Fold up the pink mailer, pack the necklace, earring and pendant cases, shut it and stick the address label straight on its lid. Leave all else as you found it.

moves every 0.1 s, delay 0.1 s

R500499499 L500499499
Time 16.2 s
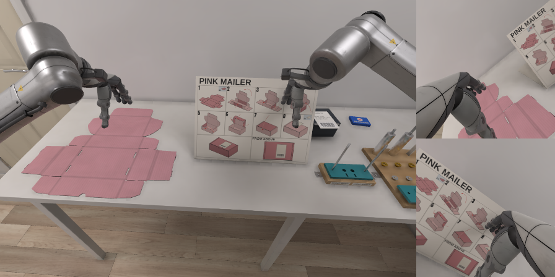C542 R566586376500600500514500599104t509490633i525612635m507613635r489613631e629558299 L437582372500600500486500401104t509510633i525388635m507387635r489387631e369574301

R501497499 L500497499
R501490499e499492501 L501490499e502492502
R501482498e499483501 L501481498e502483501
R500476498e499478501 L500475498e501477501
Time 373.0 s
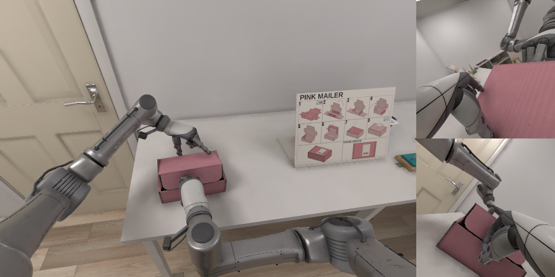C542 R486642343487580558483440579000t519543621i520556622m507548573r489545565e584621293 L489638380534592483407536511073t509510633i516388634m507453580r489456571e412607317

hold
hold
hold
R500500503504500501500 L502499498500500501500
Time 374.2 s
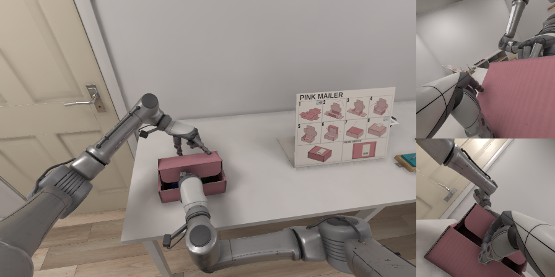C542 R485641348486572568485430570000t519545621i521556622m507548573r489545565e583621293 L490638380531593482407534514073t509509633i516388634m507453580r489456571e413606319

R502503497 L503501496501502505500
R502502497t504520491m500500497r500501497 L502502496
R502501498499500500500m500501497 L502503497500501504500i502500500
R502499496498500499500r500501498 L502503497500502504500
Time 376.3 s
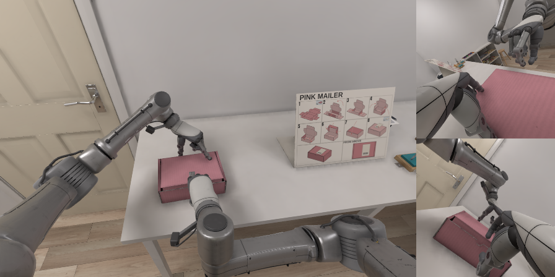C542 R493637340491589545483455587020t516525623i517576624m506547580r489543571e588619294 L490640379514597483404518523073t509510633i516389635m507453580r489456571e416602323

R496505518485501497500 Li501497498
R498511511491500499500e496494507 Li501496498
R500514504 L501499499
R502514500500500500500 L500491503i501495498
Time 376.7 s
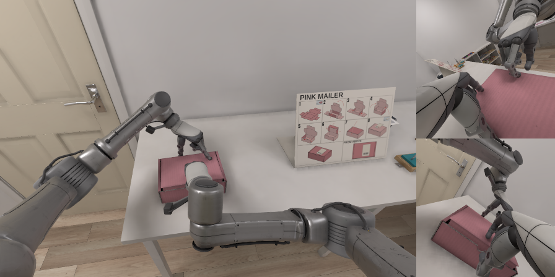C542 R491639346495597525483474595020t516525623i517576624m506547580r489543571e584615299 L490640379514597483404518523074t509510633i517388634m507453580r489456571e416602322

R501511499 L498481506i500497499
R501509499 L493478504i499498499
R501507499 L488479499i499499500
R501507499i499501501 L486480497
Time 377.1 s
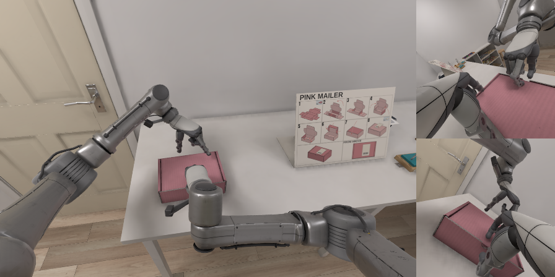C542 R490644347495597526483474595020t516525623i517576623m506547580r489543571e584617297 L488634381513598483404517523074t509510633i517388634m507453580r489456571e415599324

L486481497
R501506499i499500502 L486481497
R501505499i499500503 L487482497
R501498499 L492488498
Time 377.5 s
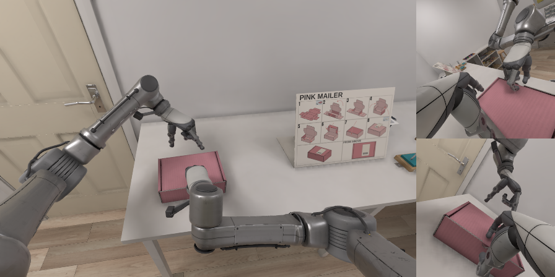C542 R491644347495596526483473595020t516525623i517577622m506547580r489543571e584617297 L482626381513598483404517523074t509510633i516387634m507453580r489456571e410596324

R501488498i499500503
R501473497e498489511 L501499499
R502463494i500500499e497485514
R502474494
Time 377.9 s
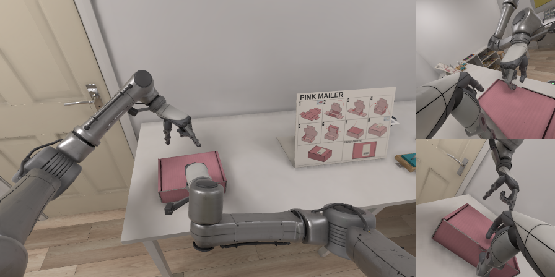C542 R491638346495597525483474595020t516525623i517577625m506547580r489543571e584615299 L480623380513598483404517523074t509510633i516387634m507453580r489456571e408594323

R501490496
hold
hold
L501499499
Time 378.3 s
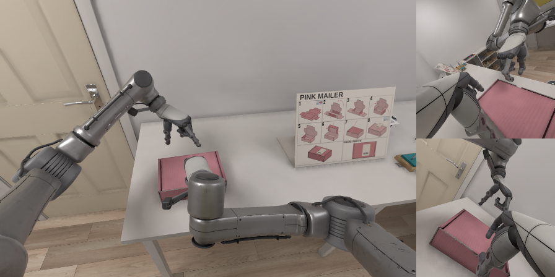C542 R491632345495597525483474595020t516525623i517577624m506547580r489543571e583612301 L480623380513598483404517523074t509510633i516387634m507453580r489456571e408594324

hold
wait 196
Rt499498502i499503503
Rt497489509i498514510
Rt495476511i499526511
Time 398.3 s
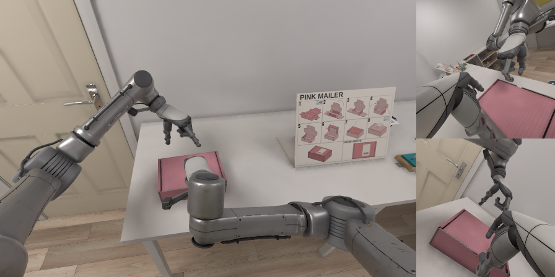C542 R491632345496597525483474595026t515522626i516582628m506547580r489543571e583612301 L480623380513598483404517523074t509510633i516387634m507453580r489456571e408594323

Rt494469508i500526507
Ri501520501
hold
Rt500495499
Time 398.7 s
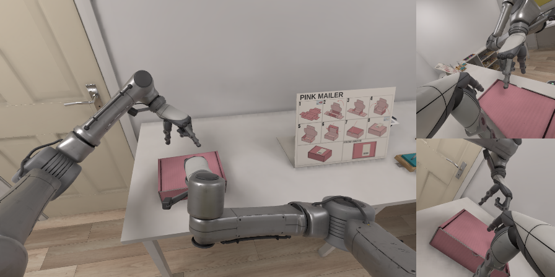C542 R491632345496597525483474595069t509493634i516610635m506547580r489543571e583612301 L480623380513598483404517523074t509510633i516387634m507453580r489456571e408594323

hold
hold
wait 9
R503491500 L490499493501496501500t501495501i500507501
R505482500t500504501i500499501 L478498486503492503500t501492501i500510501
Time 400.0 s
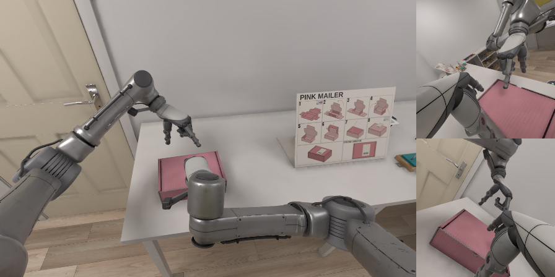C542 R491632345496597525483474595072t509490633i516610635m506547580r489543571e583612301 L480623380513598483404517523074t509510633i516387634m507453580r489456571e408594323

R509475501t501507501i500495501 L464498477505488504500t502489501i500512501
R514471503501499501500t501510501i500492501 L455498472506485505500t502490500i500511500
R522473507502498502500t502510500i500491500e524485503 L451499470506484506500t502490499i500511497
R529478512503498502500t501509500i500490500e534484499 L452499470505484506500t502490496i500511494
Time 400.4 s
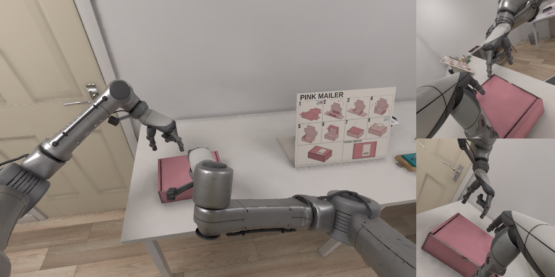C542 R495622346495597526482474595063t510497634i516605636m506547580r489543571e586609303 L465623372510599492401510506056t510499634i517401635m507453580r489456571e390597310

R533482515503497503500t501509500i500491500e537485495 L453499471505483505500t502490493i499510491
R532483514502497503500t501510500i500490500 L454499473505484505500t503490490i500509491
R525485510502498502500t502510500i500490500 L462499477504488505500t502490492i500509494
R518489508502498501500t501509500i500491500 L472499483503491504500t502490495
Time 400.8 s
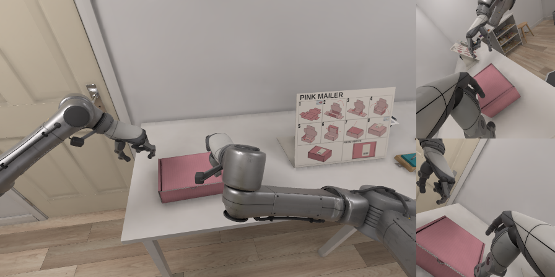C542 R508614353490595529479470593045t512508634i516593636m506547580r489543571e601603301 L443623360503600502402503482035t513485627i516416626m507453580r489456571e369594288

R510495504t501509500i500491500 L486500491502495502500t501492498
Rt501508500i500495500 Lt500497501
Rt499497500 Lt499501503i501506498m500500499r500500499
Rt500506499i501489498m500500499r500500499 Lt499507501i500501500m500501500r500501500
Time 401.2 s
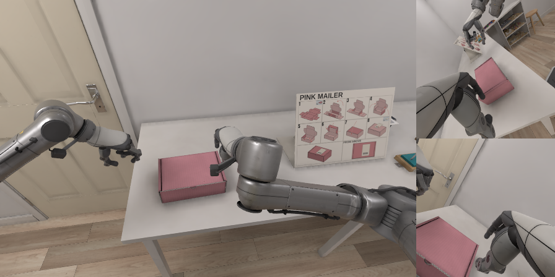C542 R512611355488595530478468592029t513520634i516582636m506547580r489543571e606601300 L435623356499600506404500473022t515476623i517422623m507453580r489456571e364592279

Rt500499500i500497500m500501500r500500501 Lt500503498i500502500m500501500
Rt501504500i500499500 Lt500500497m500500501r500500501
Rm500500501r500500501 Lt501497498
R500499498 Lt501495500m500499500
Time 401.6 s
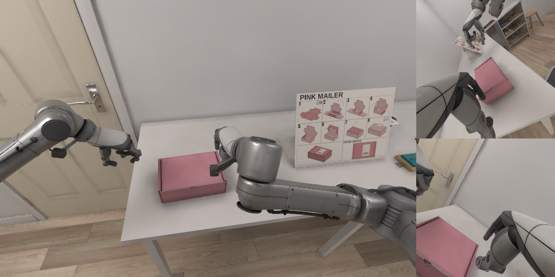C542 R512611355488595530478468592026t514521634i517578636m506547580r489543572e606601300 L435623356499600505404500474025t515480622i517424623m507454580r489457571e364592279

Lt500493499i501506498m500500499r500500499
Lt501486497i502514495m500500496r500500497
L501498498t500499500i500499501m500500501r501500500
Lm500500501r500500501
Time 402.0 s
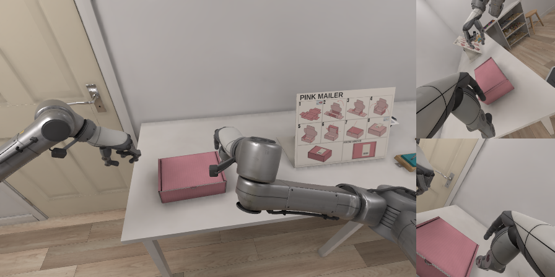C542 R512611355488595530478468592025t514522634i517579636m507547581r489543572e606601300 L435623356499600505404500474014t516472621i518430621m507453579r489457571e364592279

R503500500
R510503507498498500500e508500495
R523507517496495500500e519502486
R539510528495492501500e528503477
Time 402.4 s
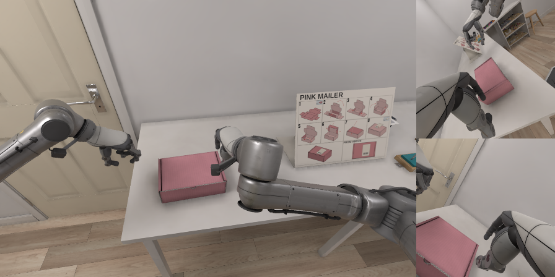C542 R514612356488595529477469592025t514522634i517579636m507547581r489543572e608601299 L436623356499600505404500474019t516474622i517425624m507453580r489457571e364592279

R556509535496490503500e537501469
R571502538500490507500e541499463
R583492537505492510500e542497458
R588482533511495511500e538494458
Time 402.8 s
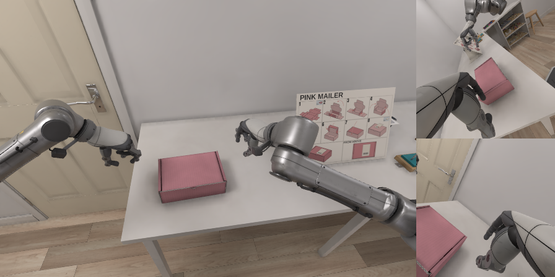C542 R536615371480596521465473590024t514522634i517579636m507547581r489543572e623601286 L436623356499600505404500474019t516474622i517425624m507453580r489457572e364592279

R585475527514499510500e532492462
R571474518514501507500e523493471
R547480510510502504500e513496482
R520490504505502502500
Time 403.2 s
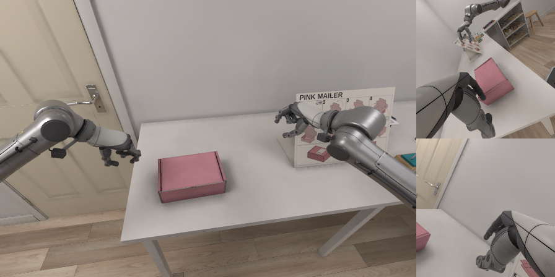C542 R570606383466587536467453582024t514522634i517579636m507547581r489543572e637597270 L435623356499600505404500474019t516474622i517425624m507453580r489457572e363592279

hold
R499499499
hold
hold
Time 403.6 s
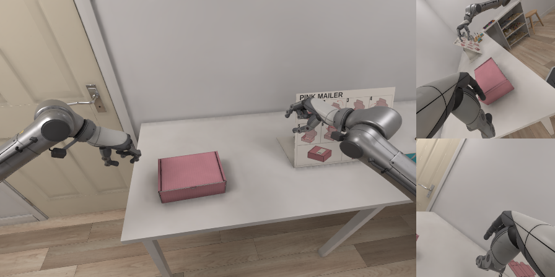C542 R576603385465585541469449580024t514522634i517579636m507547581r489543572e638597267 L435623356499600505404500474019t516474622i517425624m507453580r489457572e363592279

B501498500
B502493500
B504486500
B506479500
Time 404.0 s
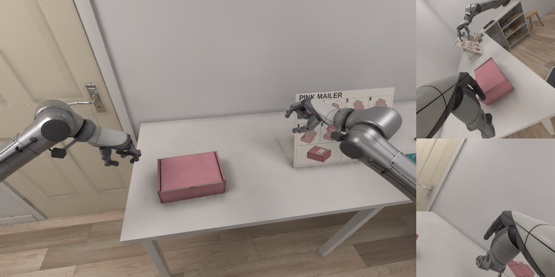C542 R576603385466585541469449580024t514522634i517579636m507547581r489543572e639597268 L436623356499600505404500474019t516474622i517425624m507453580r489457572e364592279

B508472500
L503499499 B510466500
B512460500
B514455500
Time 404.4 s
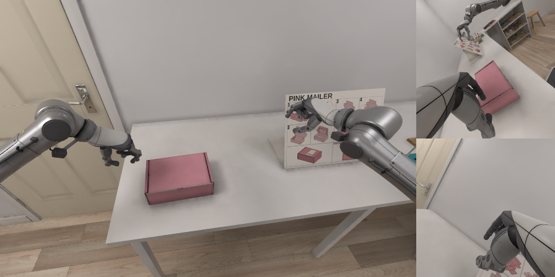C542 R576603385466585541469449580024t514522634i517579636m507547581r489543572e639597268 L436623356499600505404500474019t516474622i517425624m507453580r489457572e364592280

B515450500
B516446499
B517442499
B518438500
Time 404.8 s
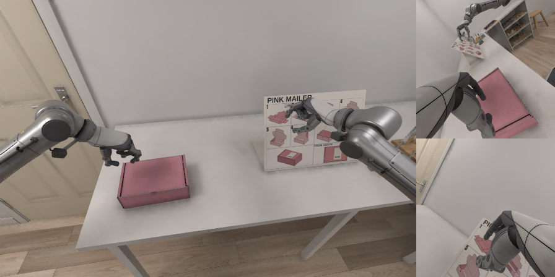C542 R576603385466585541469449580024t514522634i517579636m507547581r489543572e639597267 L436623356499600505404500474019t516474622i517425624m507453580r489457572e364592279

B519436500
B519434499
B520432499
B520431500
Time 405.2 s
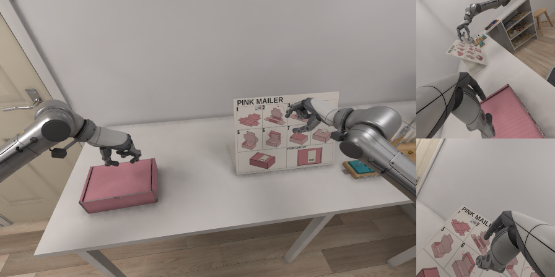C542 R575603385466585541469449580024t514522634i517579636m507547581r489543572e638597268 L435623356499600505404500474019t516474622i517425624m507453580r489457572e363592279

B520432500
B520433499
B520434499
B519436500
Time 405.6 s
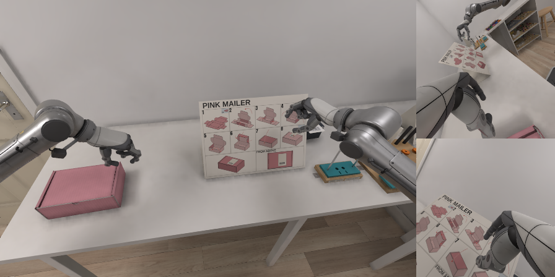C542 R575603385465585541469449580024t514522634i517579636m507547581r489543572e638597268 L435623356499600505404500474019t516474622i517425624m507453580r489457572e363592279

B518439500
B517442500
B516446499
B515450499
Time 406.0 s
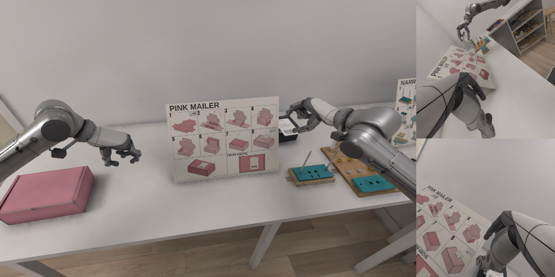C542 R575603384465585541469449580024t514522634i517579636m507547581r489543572e638597267 L435623356498600505404500474019t516474622i517425624m507453580r489457572e363592279

B513456500
B511461500
B510467500
B508473500
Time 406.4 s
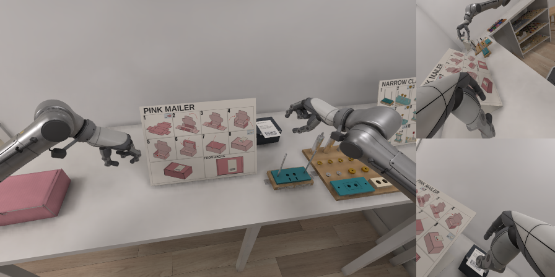C542 R575603384465585541469449580024t514522634i517579636m507547581r489543572e637597267 L435623356498600505404500474019t516474622i517425624m507453580r489457572e362592279

B506479500
R498499499 B504485500
B502492500
hold
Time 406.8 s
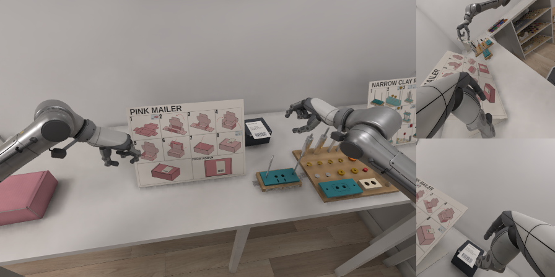C542 R575603384465584541469449580024t514522634i517579636m507547581r489543572e637597267 L435623356498600505404500474019t516474622i517425624m507453580r489457572e362592279

hold
hold
hold
hold
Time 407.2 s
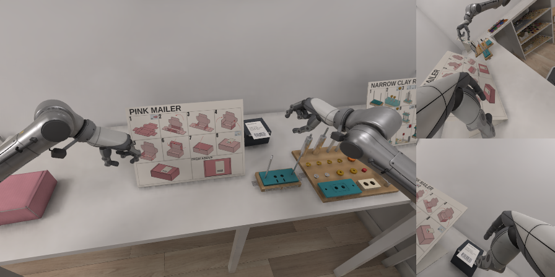C542 R576603385466585541469449580024t514522634i517579636m507547581r489543572e639597268 L435623356499600505404500474019t516474622i517425624m507453580r489457572e364592279

hold
hold
hold
hold
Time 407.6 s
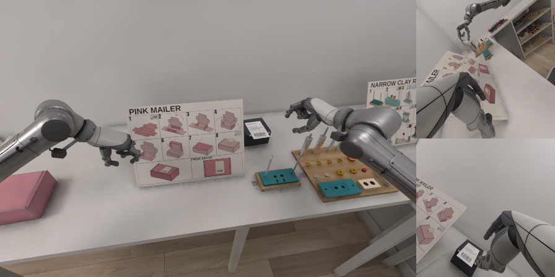C542 R575603385465585541469449580024t514522634i517579636m507547581r489543572e638597267 L435623356499600505404500474019t516474622i517425624m507453580r489457572e363592279

R500499499e488516503
Re476533504
Re469538506
Re465537508
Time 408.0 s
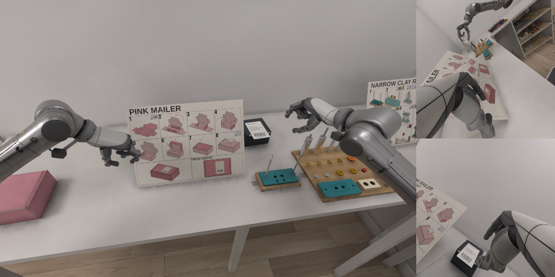C542 R575603385465584541469449580024t514522634i517579636m507547581r489543572e633604268 L435623356499600505404500474019t516474622i517425624m507453580r489457572e363592279

Re460535509
Re457531511
Re454528513
Re452524515
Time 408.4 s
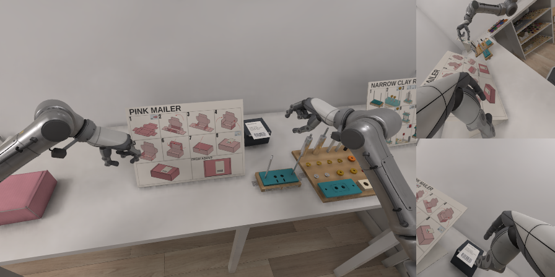C542 R575603385465584541469449580024t514522634i517579636m507547581r489543572e617619271 L435623356499600505404500474019t516474622i517425624m507453580r489457572e363592279

Re450519517
Re450514518
R500499499e467507513
Re487501506
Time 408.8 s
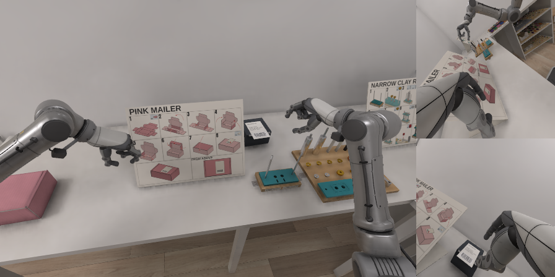C542 R576603385465584541469448580024t514522634i517579636m507547581r489543572e596629277 L435623356499600505404500474019t516474622i517425624m507453580r489457572e363592279

hold
hold
hold
R498503505
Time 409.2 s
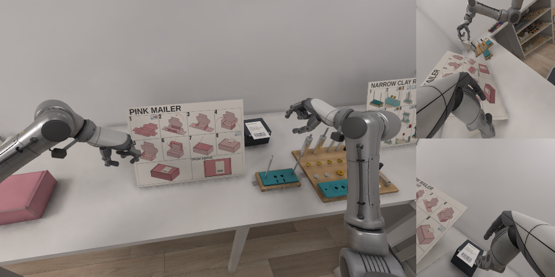C542 R576603385465585541469449580024t514522634i517579636m507547581r489543572e592629279 L435623356499600505404500474019t516474622i517425624m507453580r489457572e363592279

R495508512
R492513520
R490516526
R490518528
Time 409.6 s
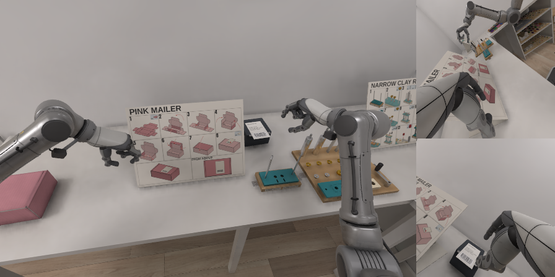C542 R573607390465585541469449580024t514522634i517579636m507547581r489543572e591628281 L435623356499600505404500474019t516474622i517425624m507453580r489457572e364592279

R490518527
R490520525
R492522523501500500500
R495528517
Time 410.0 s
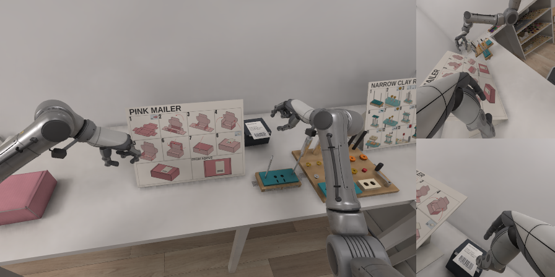C542 R569615402465585540469449580024t514522634i517579636m507547581r489543572e586626286 L435623356499600505404500474019t516474622i517425624m507453580r489457572e364592279

R497531511e503500499
R499527507e506500498
R501519504
R501509501
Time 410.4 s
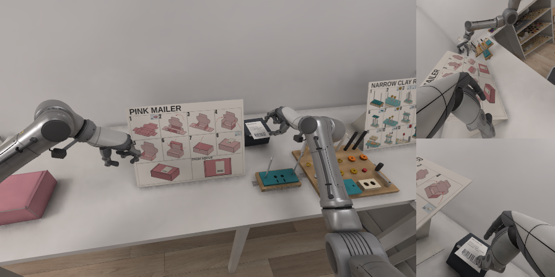C542 R567628409465585540468449580024t514522634i517579636m507547581r489543572e587625287 L436623356499600505404500474019t516474622i517425624m507453580r489457572e364592279

hold
hold
R501499499
R501500499
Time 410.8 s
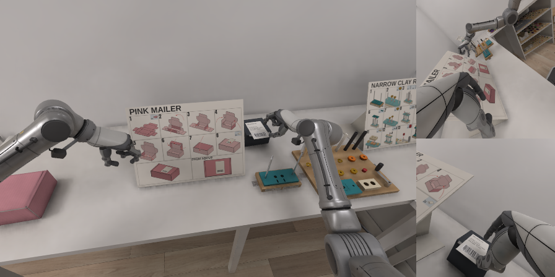C542 R567631410465584541469449580024t514522634i517579636m507547581r489543572e586626287 L435623356499600505404500474019t516474622i517425624m507453580r489457572e364592279

R501506500
R501512500
R501515500
R501515501
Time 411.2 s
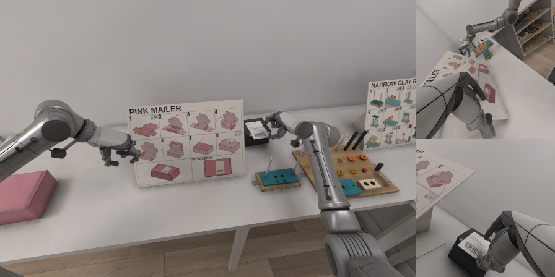C542 R567634410465584541469449580024t514522634i517579636m507547581r489543572e586626286 L435623356499600505404500474019t516474622i517425624m507453580r489457572e364592279

R500513503
R500511504
R499507506
R499503506
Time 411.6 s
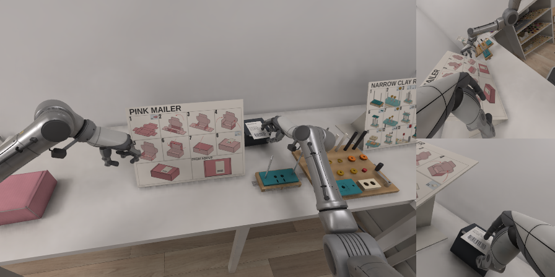C542 R567640412465584541469449580024t514522634i517579636m507547581r489543572e586626287 L435623356499600505404500474019t516474622i517425624m507453580r489457572e364592279

R499500506
R499498506
R500498503
hold
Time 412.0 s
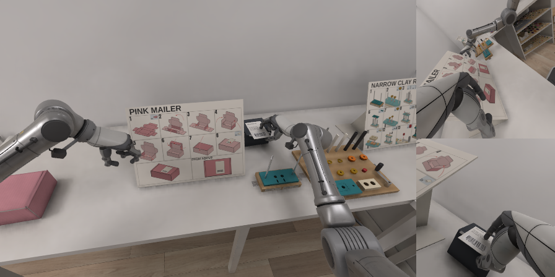C542 R566641415465584541469449580024t514522634i517579636m507547581r489543572e585624289 L435623356499600505404500474019t516474622i517425624m507453580r489457572e364592279

hold
hold
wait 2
R501499500
hold
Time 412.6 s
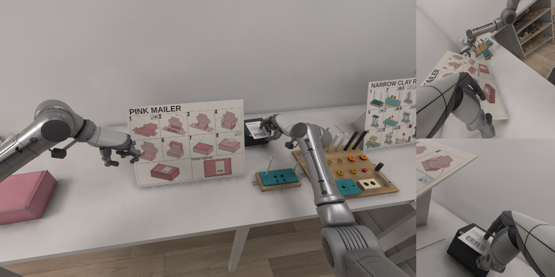C542 R566641415465584541469449580024t514522634i517579636m507547581r489543572e585624290 L435623356499600505404500474019t516474622i517425624m507453580r489457572e364592279

R501499499
hold
hold
R501498498t500502500i500499500
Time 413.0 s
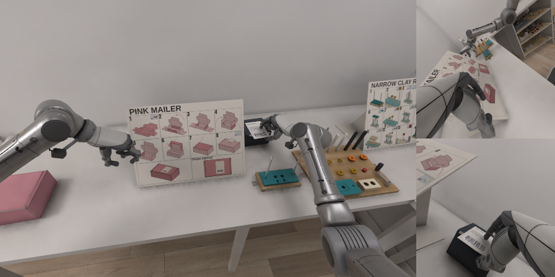C542 R566641415465584541469449580024t514522634i517579636m507547581r489543572e585623290 L435623356499600505404500474019t516474622i517425624m507453580r489457572e364592279

R501497497t500508499i500493499m500500499r500500499
R501497496t500502500i499498500
R501497496t501503500i500496500
R501497497t501503500i500496500m500500501
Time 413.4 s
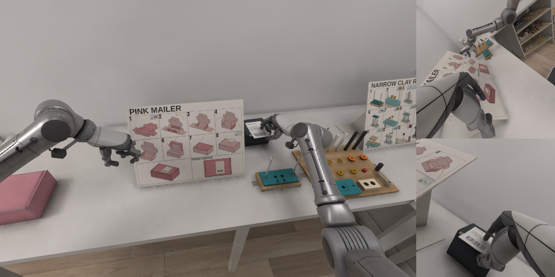C542 R566640415465584541469449580018t515527634i517575635m507547580r489543571e585624289 L435623356499600505404500474019t516474622i517425624m507453580r489457572e364592279

R501497497i500495500
R501497497t501504500i500495500
R501497497t501503500i500495500
R501498496t500503500i500495500
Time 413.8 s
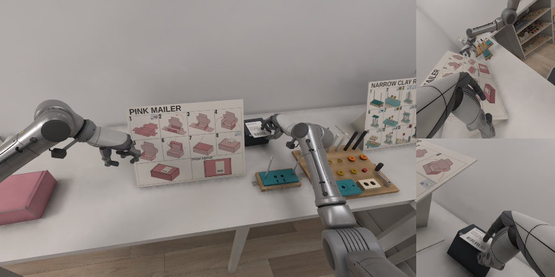C542 R566639414465584541469448580013t515530634i517571636m507547580r489543571e585624289 L435623356499600505404500474019t516474622i517425624m507453580r489457572e364592279

R501497496t501504500i500495500
R501497497i500495500
R501497497t501503500i501494500
R501497497t501503500i501494500
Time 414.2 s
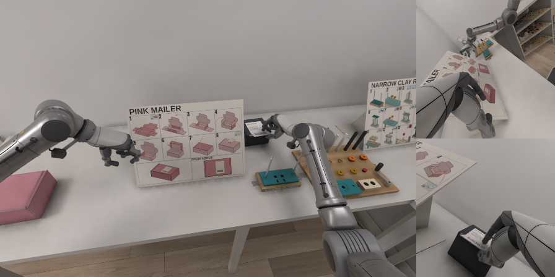C542 R566638413465584541469449580006t516534634i517565636m507547581r489543571e585625288 L435623356499600505404500474019t516474622i517425624m507453580r489457572e364592279

R501497497t501503500i501494500
Rt500504501i500494500
hold
Rt501504500i500498499
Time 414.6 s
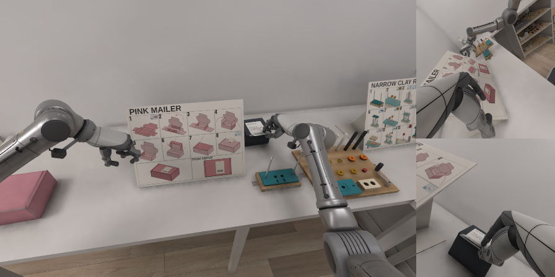C542 R566638412465584541469449580000t516537634i518558636m507547581r489543571e586625287 L435623356499600505404500474019t516474622i517425624m507453580r489457572e364592279

Rt501508497i502491497m500500499
Rt502520492i504478491m500500497r500500497
Rt503529486i506467483m500500496
Rt503529486i507465480r500500497
